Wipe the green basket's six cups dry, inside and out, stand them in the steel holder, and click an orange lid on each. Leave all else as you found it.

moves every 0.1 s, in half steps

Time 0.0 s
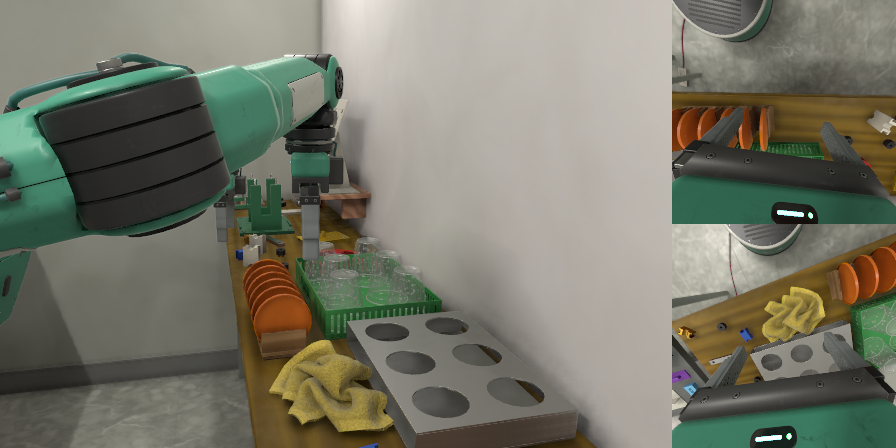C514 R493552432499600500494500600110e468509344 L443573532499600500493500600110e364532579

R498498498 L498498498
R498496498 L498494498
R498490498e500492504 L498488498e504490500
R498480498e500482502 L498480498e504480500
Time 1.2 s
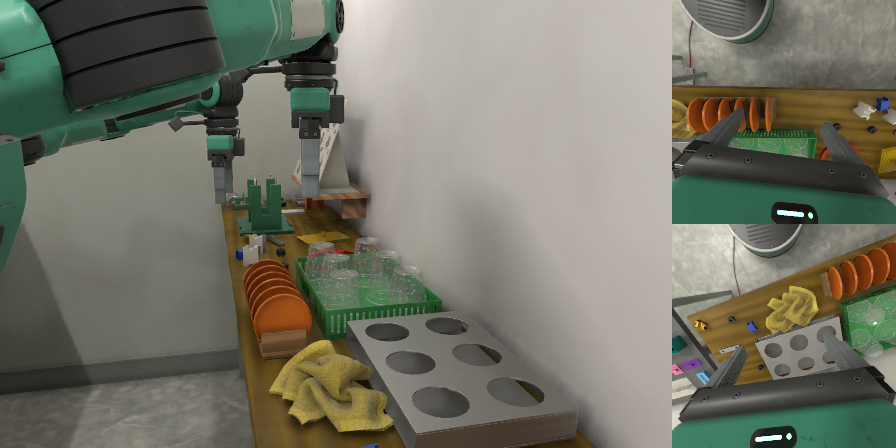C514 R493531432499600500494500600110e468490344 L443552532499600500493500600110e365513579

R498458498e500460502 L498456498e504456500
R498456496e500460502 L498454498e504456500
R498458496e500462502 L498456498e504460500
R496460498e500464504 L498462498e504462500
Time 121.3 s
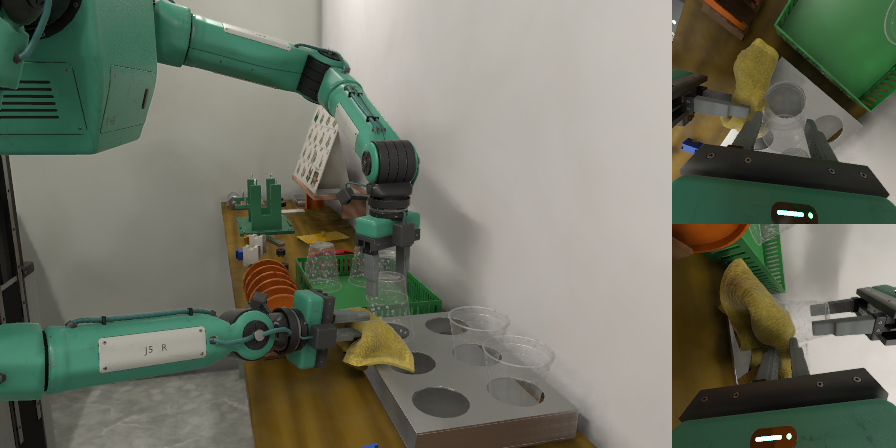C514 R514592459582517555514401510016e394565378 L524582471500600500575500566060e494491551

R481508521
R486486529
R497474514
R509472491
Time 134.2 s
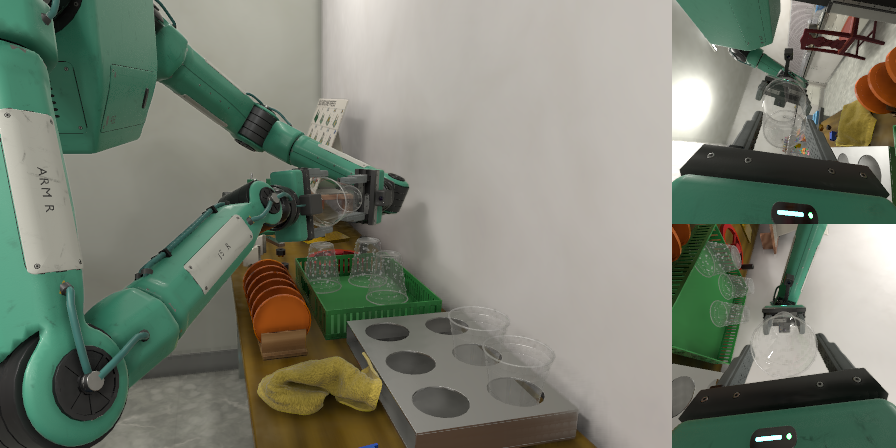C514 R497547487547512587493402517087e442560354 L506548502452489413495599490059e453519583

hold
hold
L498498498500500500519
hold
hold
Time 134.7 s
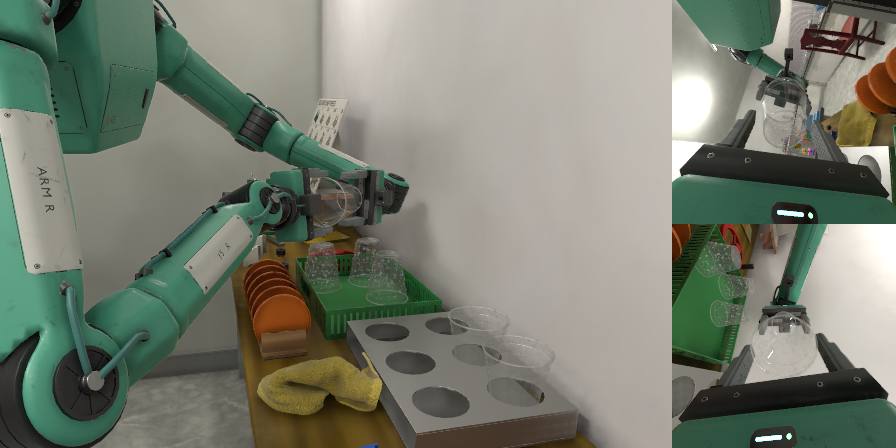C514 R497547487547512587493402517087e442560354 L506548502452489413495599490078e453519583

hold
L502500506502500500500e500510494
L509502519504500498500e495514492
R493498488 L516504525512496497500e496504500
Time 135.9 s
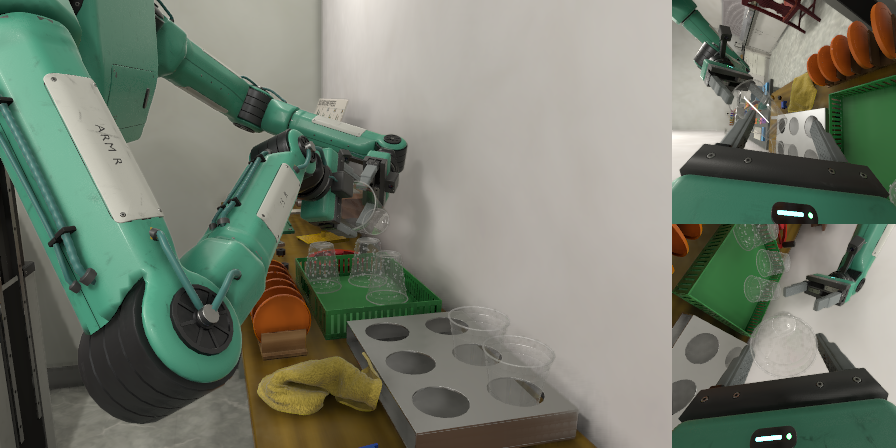C514 R510548480547549573509415552088e467548352 L514554513467540415502591542078e449508592

R550502496467502514500 L511510515536490493500
R550504496467502514500 L513512517534490494500
R550504494465502517500 L515514517534488494500e505468512
R550504494465500517500 L515516519536488493500
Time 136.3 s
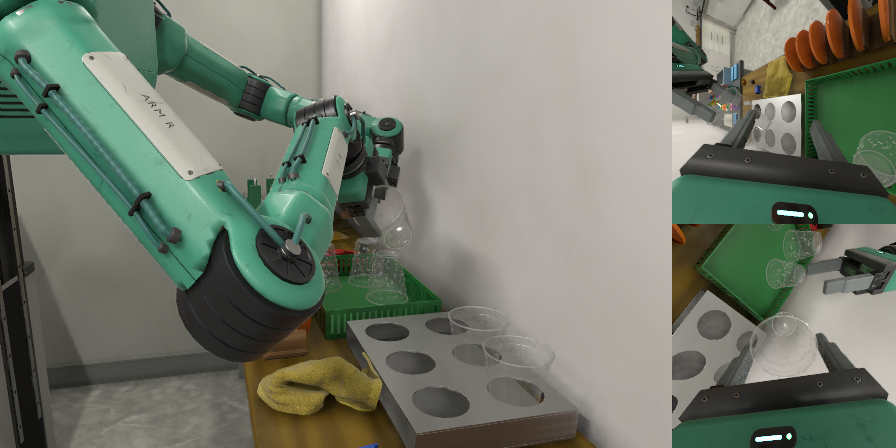C514 R522550480540572556519433572088e483540361 L518557517476563426501576565078e449502595

R550504494467500518500e565448543 L514516521536490493500
R548504495469498518500 L514520523536490493500
R548504495469498518500 L516522525536490493500
R548506495467498520500 L516524525534490494500
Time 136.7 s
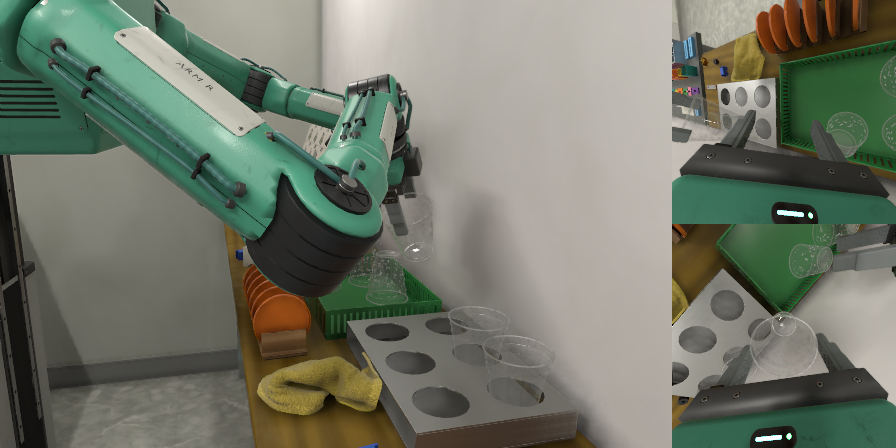C514 R534551479528589537526456586088e496529371 L522562523485582444498556583078e450497596

R548506495467496520500 L518526525534490494500
R546506493469494520500 L518526529536490493500
R546506493472494522500 L516528529536490493500
R546512493472496522500 L518530529536490493500
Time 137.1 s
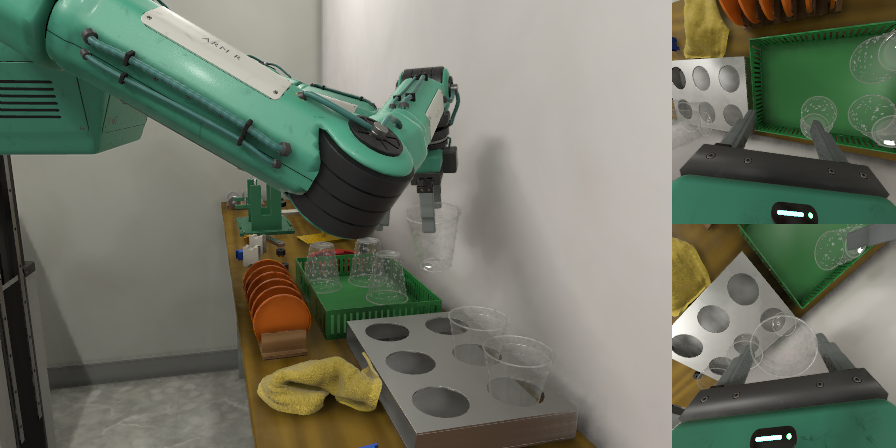C514 R545553478511598515527482595088e504519384 L526569529492594467493533594078e453494595

R544524493469496520500 L518530529534490494500
R536548493475496516500 L518528529534490494500
R520576497487498509500 L518526529536490493500
R508584495494500502500e488518523 L514522523530492494500
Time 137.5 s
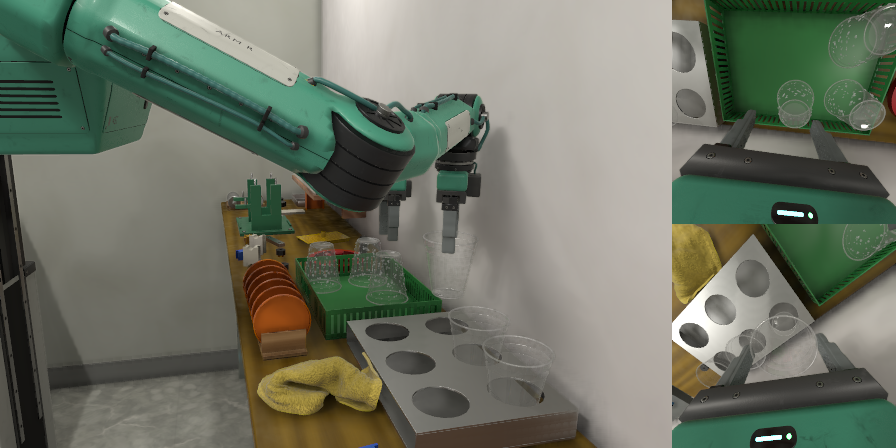C514 R552566477500600500526500597088e506515396 L530576536498600492487508599078e458494592

R500564496e489516511 L507514516522494496500
R498536496 L505506508512496497500
hold
hold
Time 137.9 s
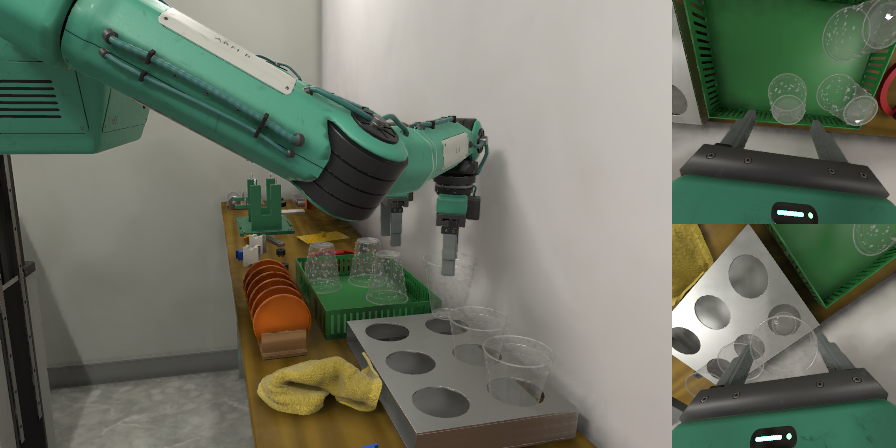C514 R552574477500600500526500596088e505517397 L532578538500600499485501599078e460494591

hold
L498498498
hold
hold
R498498496 L498498496
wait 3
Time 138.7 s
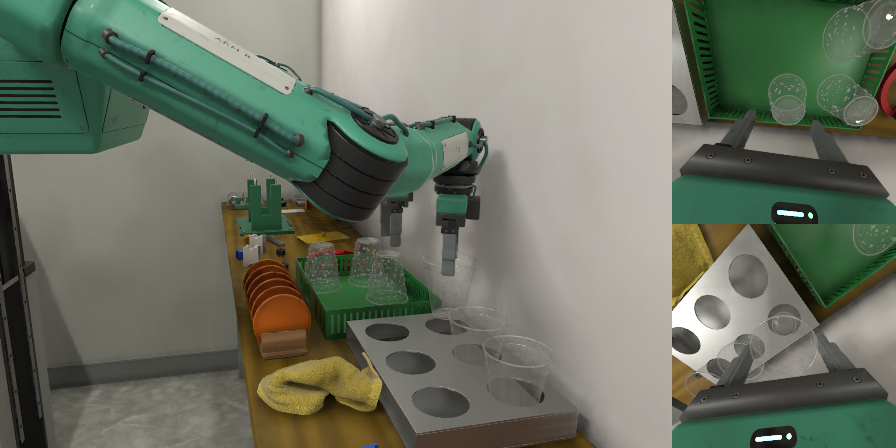C514 R552573477500600500526500596088e505518397 L532578538500600499485501599078e460495591

R498510496 L496514500
R498526496 L494532504502500500497e506508494
R498544498 L494546506
R500556498 L496552504500500500497
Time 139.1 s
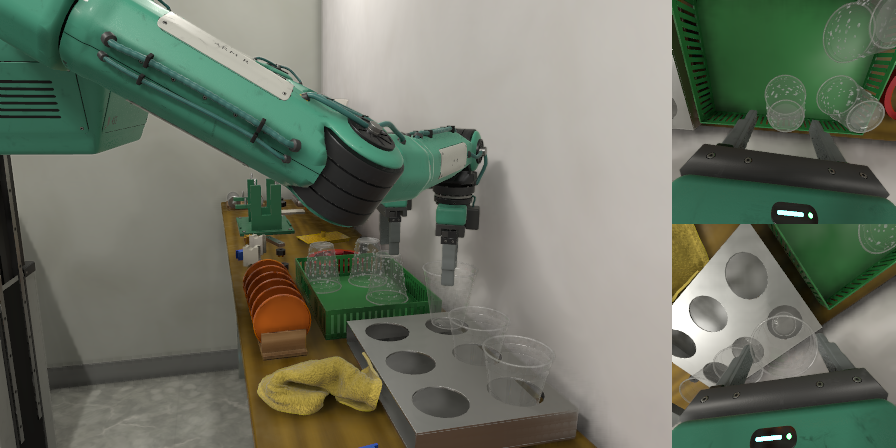C514 R552579477500600500526500596088e503520398 L531584539500600500485500599075e460496590

R498552498 L496542500
R498542498 L496524498500500500497
R498524498
R498510496500500500517 L498500498500500498497
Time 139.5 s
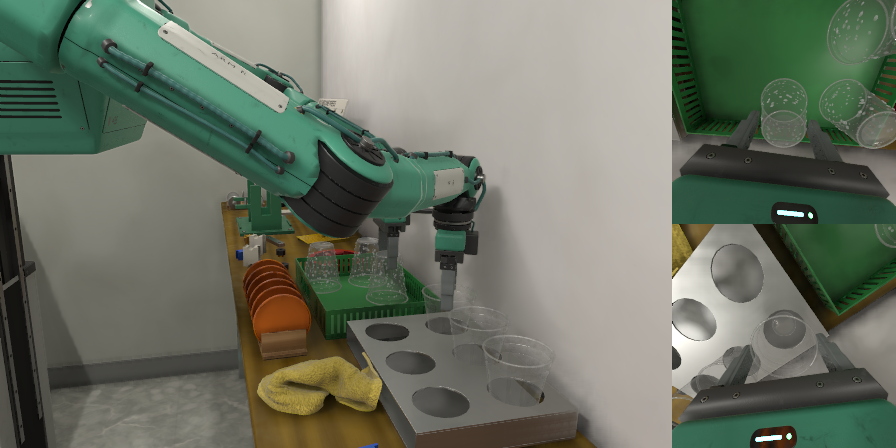C514 R552589477500600500526500596088e501523400 L531591540500600500485500599069e460500589

R498502496
L498498498500500500497
hold
L500496498500500500497
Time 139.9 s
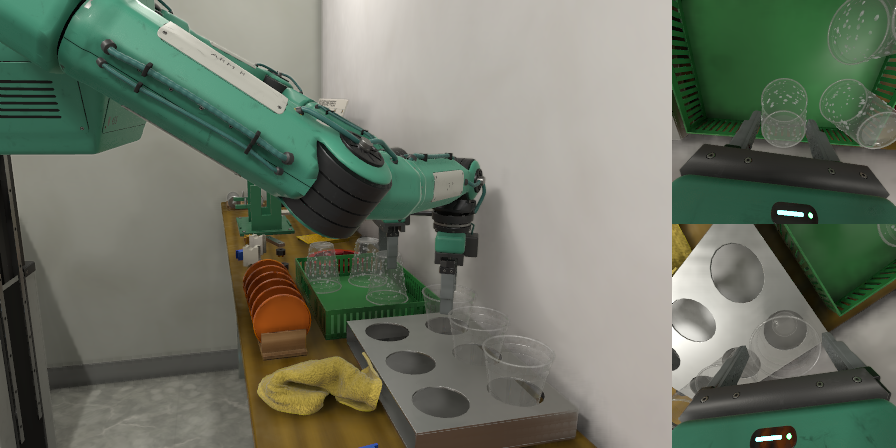C514 R552590477500600500526500596105e501523400 L531591540500600499485501599064e460500589

R498498498
R498496498
R498480498 L498498498502500500497
R496462496502500500497
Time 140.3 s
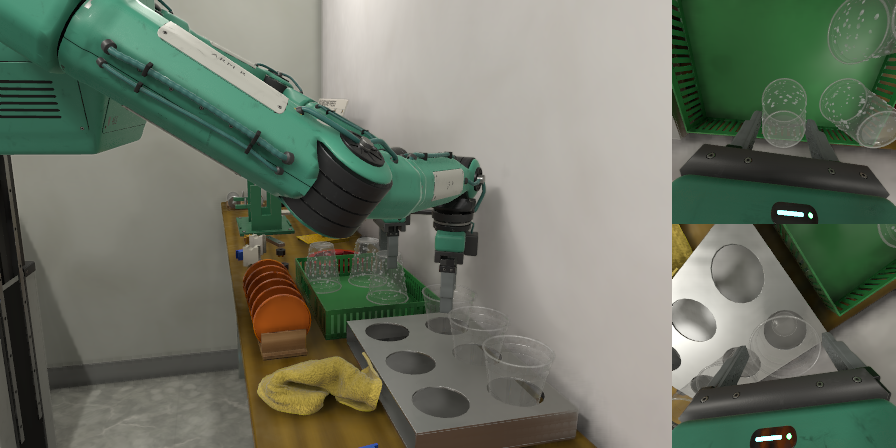C514 R552588477500600500526500596105e501523400 L531591540500600500485500599061e460500589

R485442487500498500500e514482475
R470432476500494500497 L498496496500500500497
R447454460500488500500
R424488443500484500497
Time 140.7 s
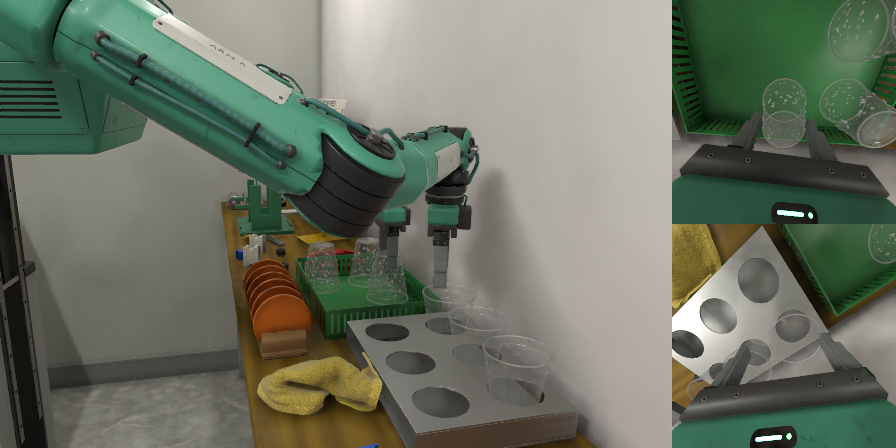C514 R547577473501600500523500597099e503521389 L531591540500600500485500599060e461500589

R415506436500482500500 L498498498
R413508436500480502497e478520419 L498494498
R413508436500480502500e478514421 L498480498500500500497
R413508436500482500497e475512426 L498458500
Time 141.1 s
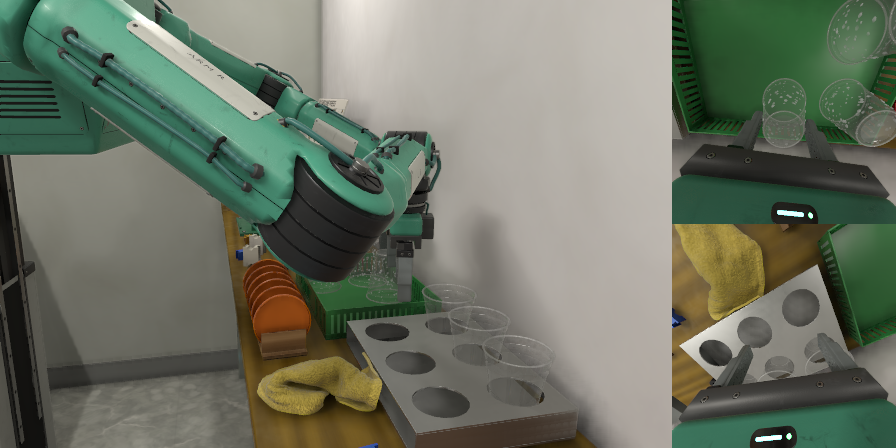C514 R527578458501600501507499600093e498526370 L531590539500600500485500599059e460499589

R413508436498482500500 L498428500
R413510436498482502497 L498402498
R415510436500482502500 L498392498e497454516
R421508440500482500497 L498396496e497456514
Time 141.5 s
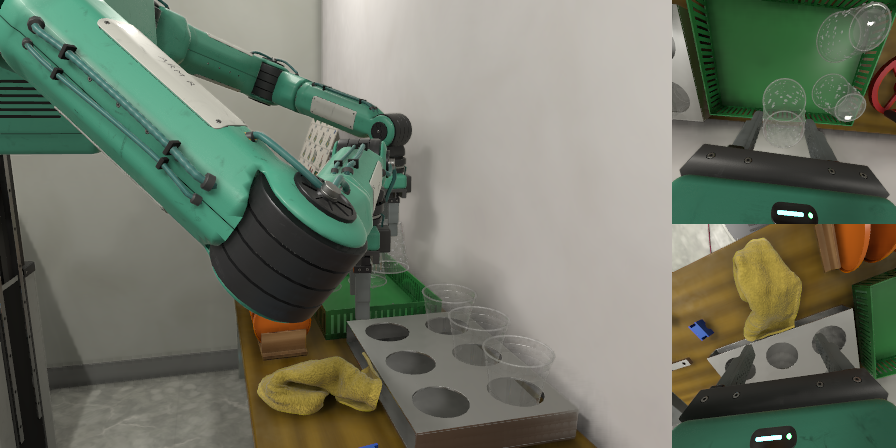C514 R510580447500600500495500600087e491529354 L531573540500600500485500599059e458491593

R439506454500486500500 L498420498e501466508
R462502471500492502497 L500448498e504480502
R481502485 L500474500
R494500496498500500497
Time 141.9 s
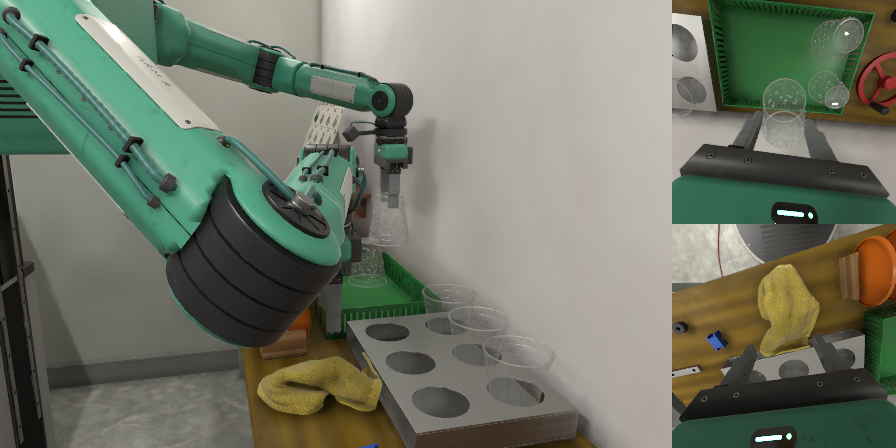C514 R499581438500600501486499599081e487529346 L531558539500600500485500599059e458485595

hold
R498498500500500500497
R498498498
R498498498500500500497
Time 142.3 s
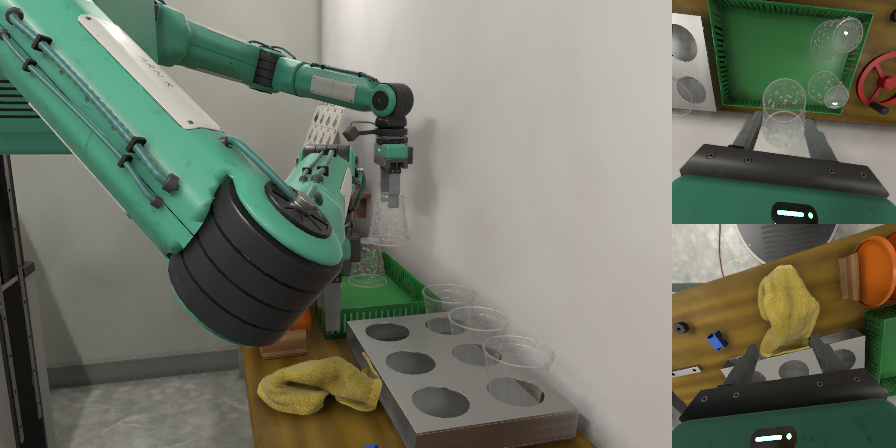C514 R499581438500600500486500599075e487529347 L531558540500600500485500599059e458485595

hold
R500498498500500500497
hold
R498498498502500500497
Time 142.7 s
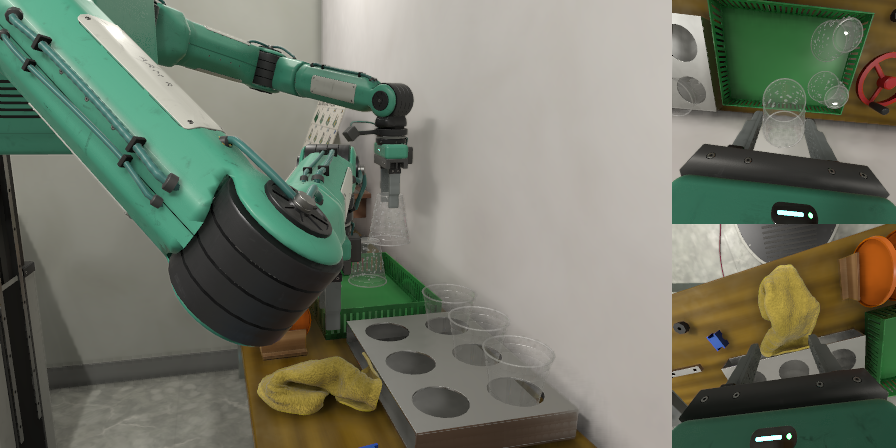C514 R499581438500600500486500599069e487529347 L531558540500600500485500599059e458485595

hold
R498500498500500500497
R498500498500500500489
R498510498
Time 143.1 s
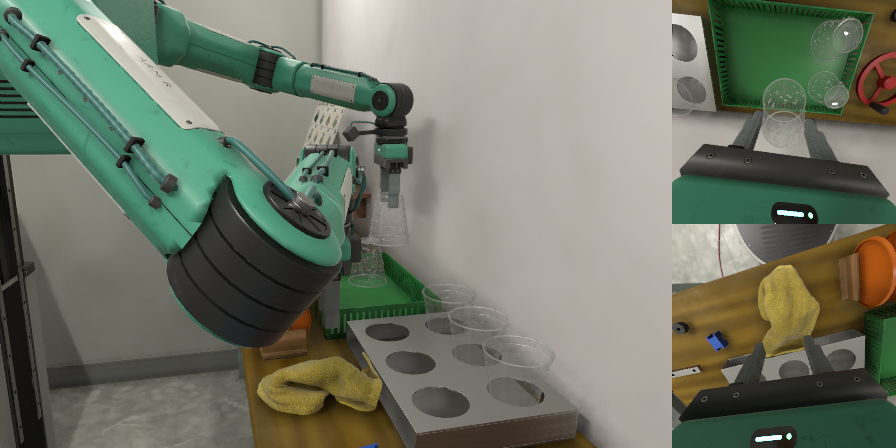C514 R499581438500600500486500599055e486529346 L531558540500600500485500599059e458485595

R500524498
R498548498
R498572498
R498580498e485520509
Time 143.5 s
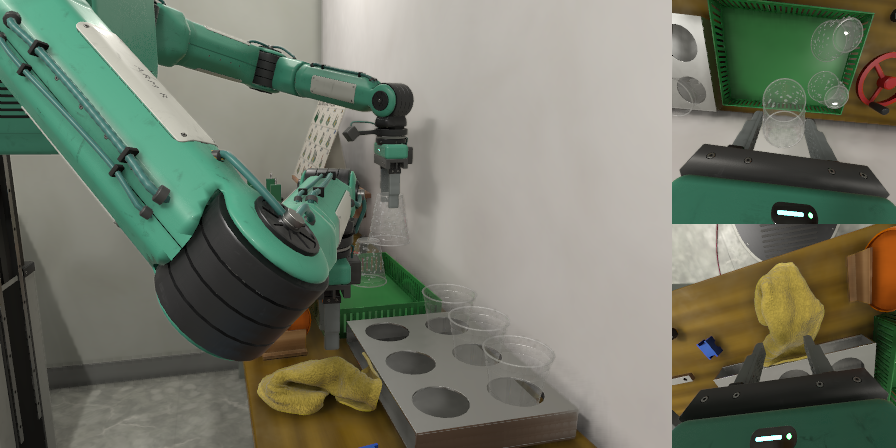C514 R499591438500600500486500599055e484532347 L531558540500600500485500599059e458485595

R498572498
R498562500
R498556500
R498540498
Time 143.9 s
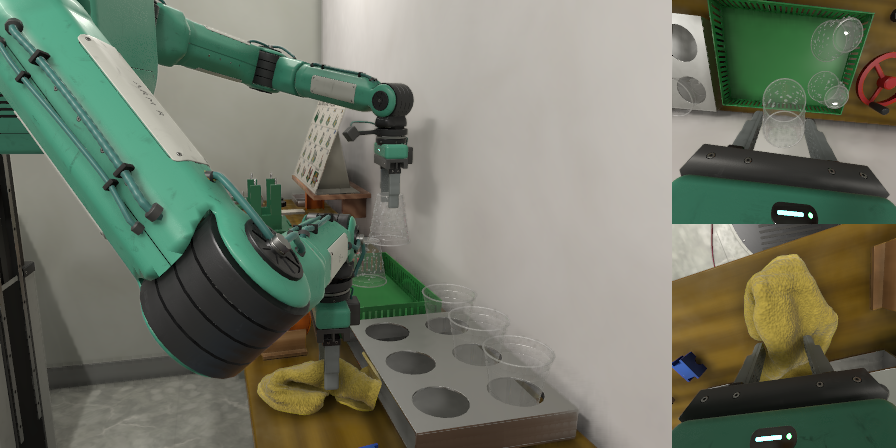C514 R499606438499600500486500599055e480536349 L531558540500600500485500599059e458485595

R498526498500500498500
R498514498
hold
hold
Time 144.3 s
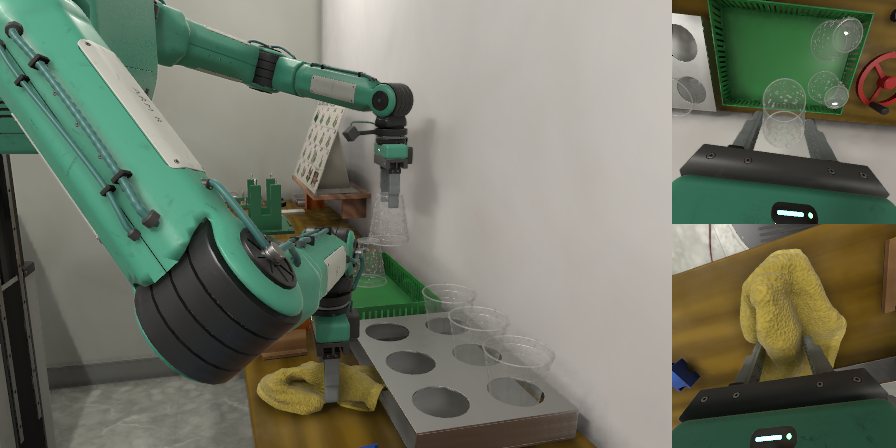C514 R499610438500600500486500599055e479538349 L531558540500600500485500599059e458485595

R500500498500500500490
R500500498500500500490
R498498498500500500490
R498498498500500500490
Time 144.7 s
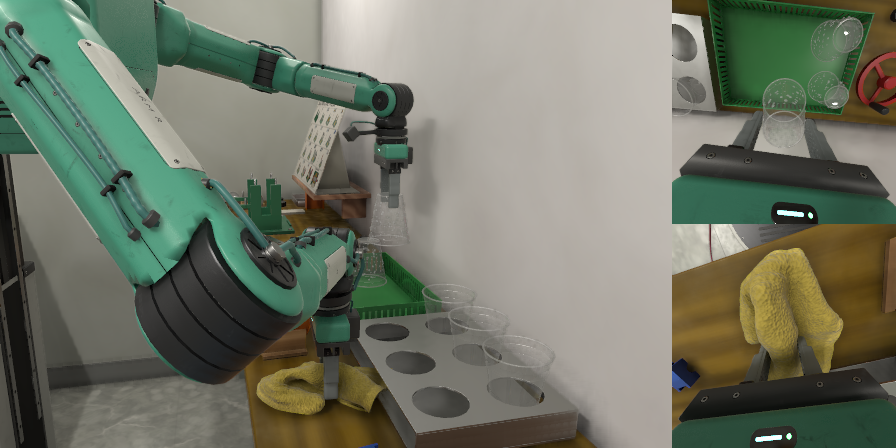C514 R499610438500600500486500599037e479538349 L531558540500600500485500599059e458485595

R498498498500500500490
R498498498500500500490
R500498498500500500490
R500500500500500500490
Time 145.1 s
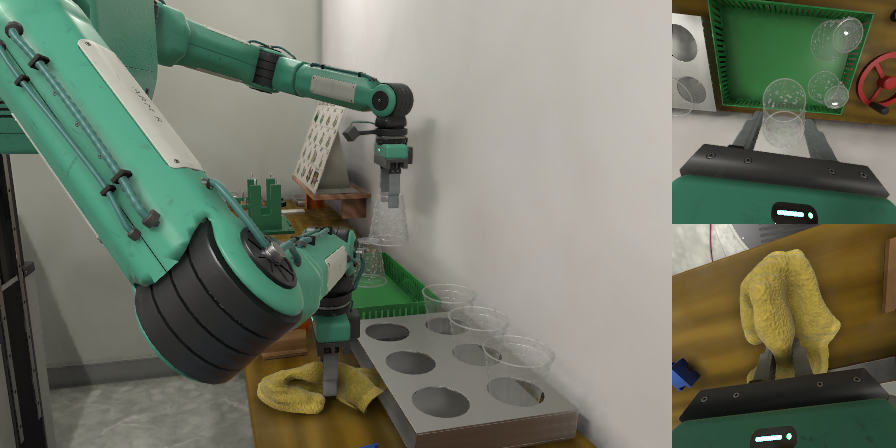C514 R499610438500600500486500599020e479537349 L531558540500600500485500599059e458485595

R498500500500500500490
R498498498500500500490
R498498498500500500491
R498498498500500500491
R498498498500498500491
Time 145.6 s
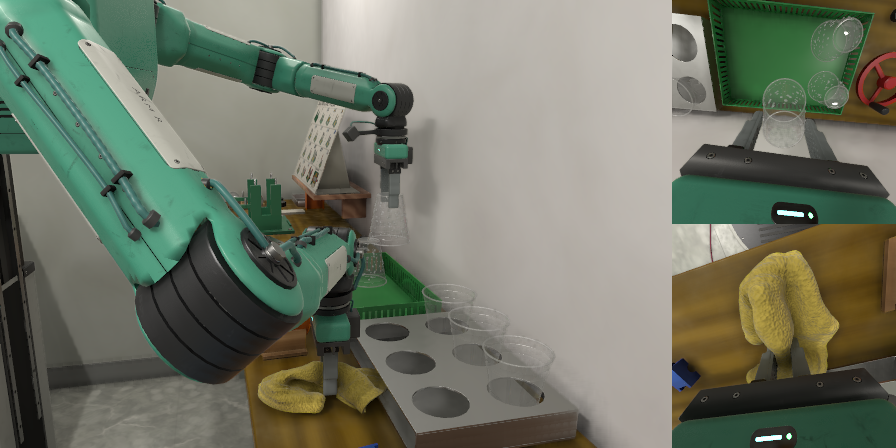C514 R499610438500600500487500599018e479538349 L531558540500600500485500599059e458485595

hold
R498494498
R498480498
R500462498
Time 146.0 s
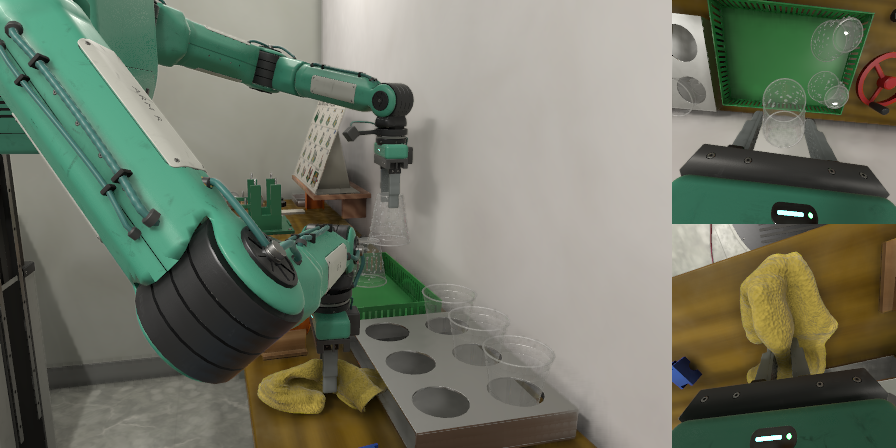C514 R499608438500600500486500599017e480537349 L531558540500600500485500599059e458485595

R500438498e520478493
R498418498500500500500e525472492
R498410498e524472494
R498416500e522476496
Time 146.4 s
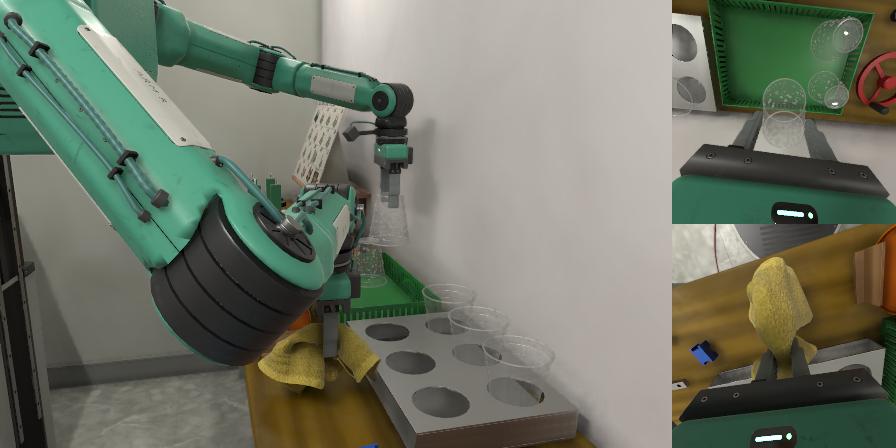C514 R499592438500600500486500599017e484532347 L531558540500600500485500599059e458485595

R498440500
R498464498
R498484498
hold
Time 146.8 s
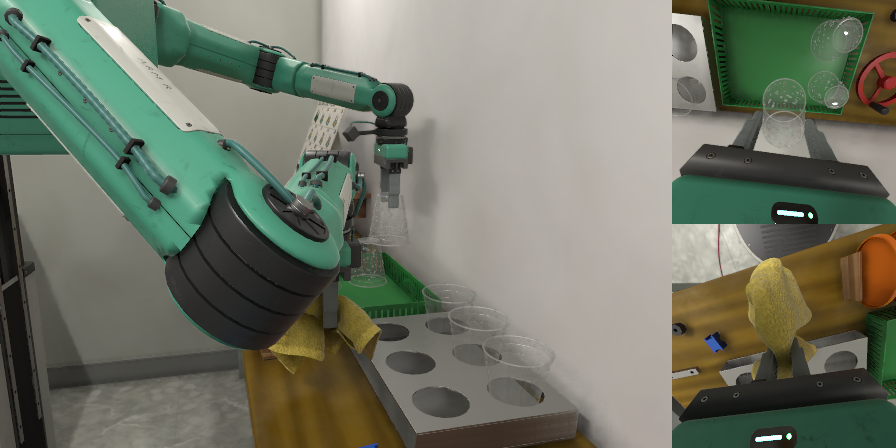C514 R499583438500600500486500599017e486529347 L531558540500600500485500599059e458485595

R498498498
hold
hold
R498494502504502498500 L493498490496500502500
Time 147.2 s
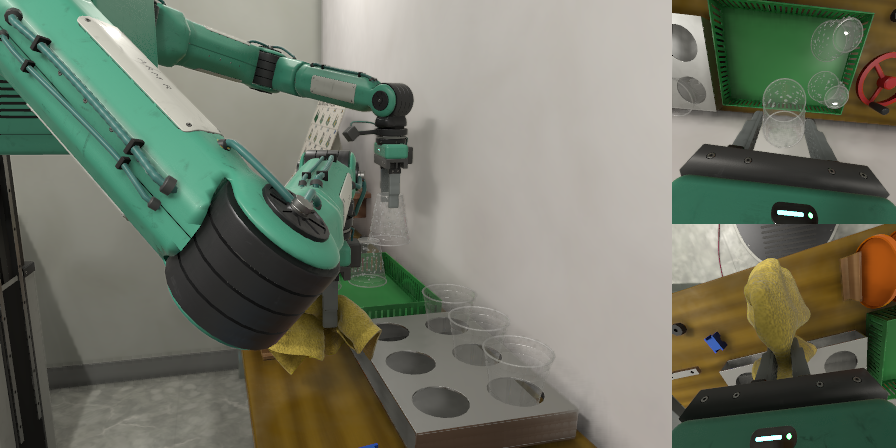C514 R499583438500600500486500599017e486529347 L531558540500600500485500599059e458485595

R496488506510506495500 L487496481488498507500
R493478513520510493500 L478496470481498513500
R491472517527514492500 L471496462473498520500
R489468519531518492500 L469494456472496522500
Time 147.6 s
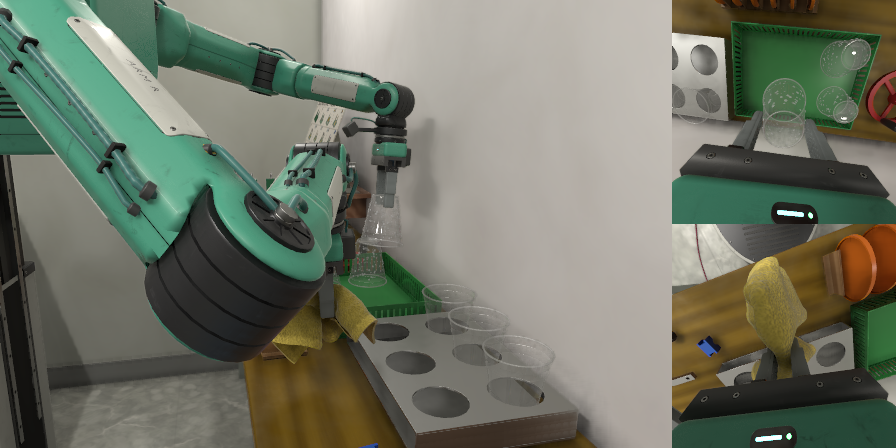C514 R498579441505599513493488599017e483530343 L527558534490598486483512598059e457487595

R491466521531518490500 L471492456469496520500
R491464521531518490500 L469494456470496522500
R489466521533520490500 L469492456470496522500
R491466521533520490500 L469492456469496520500
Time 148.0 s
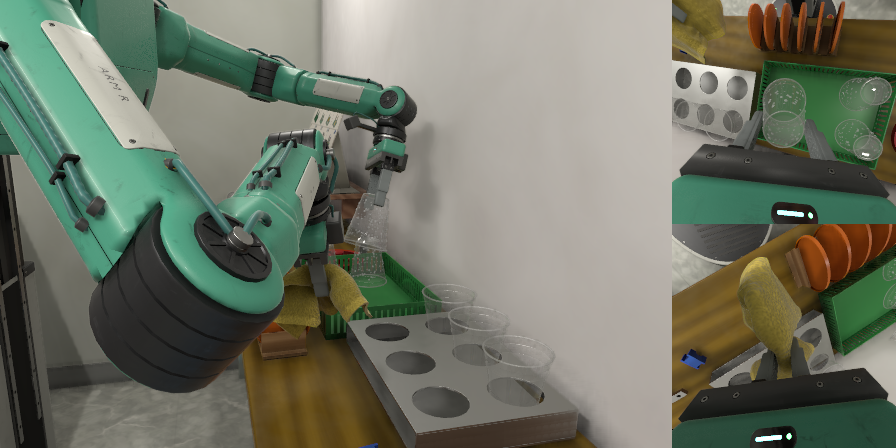C514 R496571446516593533505466594017e476533337 L520556524475590463476531592059e457491594

R491464519531518490500e466510476 L471490456469496520500
R491464521533518490500e466510478 L471490458470498522500
R491464521533516490500 L473490462472498522500
R492464523535514489500 L475492464472496522500
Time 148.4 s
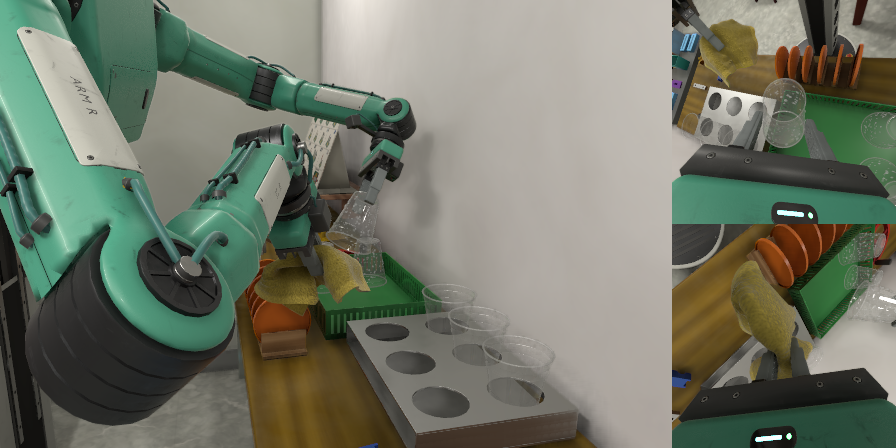C514 R495564450528581551512445582016e468535332 L514554515463573443467547582059e456496593

R490464525535514489500 L477490466469496520500
R490464525535512487500 L478490470469496520500
R490464525535508487500 L480488473470496522500e503524488
R490466527537506487500 L484488475470496522500
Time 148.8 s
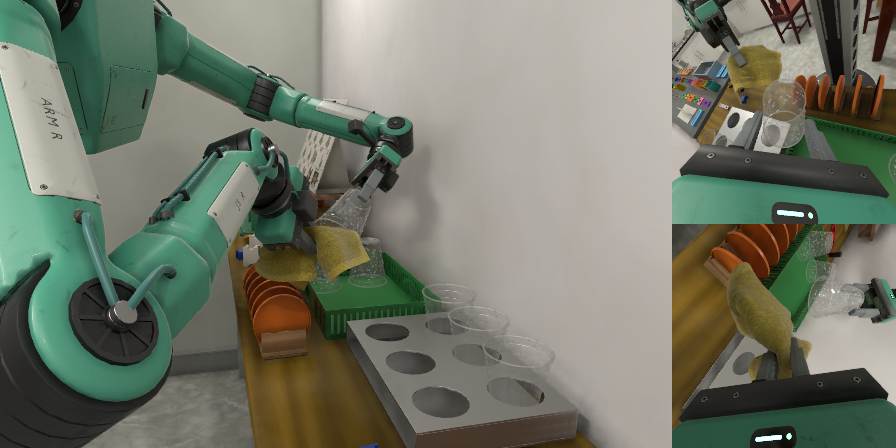C514 R493556456539564566513425565016e458541331 L510552509454551427456558569059e455502591

R488468527537504485500 L484490477469496520500
R488466527535502483500 L487490481471496520500
R486466529535500483500e450524506 L489488485472498522500
R486468529537498485500e449526510 L489488485470498522500
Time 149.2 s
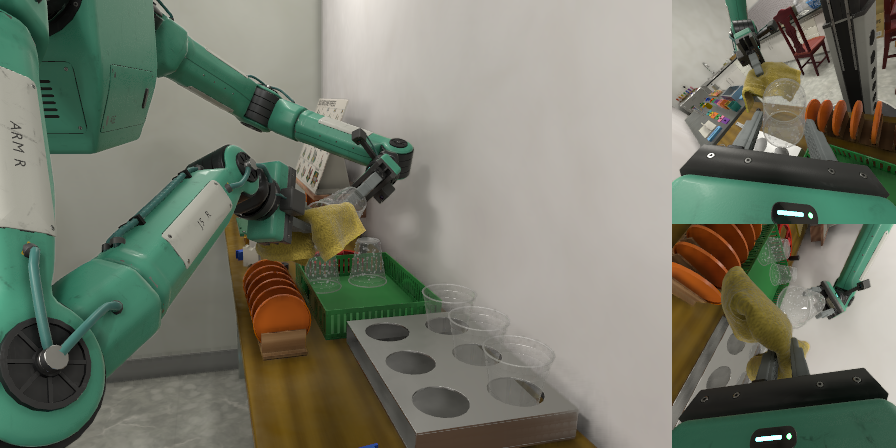C514 R491550462546543578506411546016e446546331 L508550505451529418446563555059e455509588

R488470529535498485500e443528514 L489490485470496522500
R486468527535498483500e439530522 L491488487471496520500e492542478
R488470529533498484500e444532528 L491488489471496518500e488550477
R503486536521500490500e477530542 L491492491477496516500e488544479
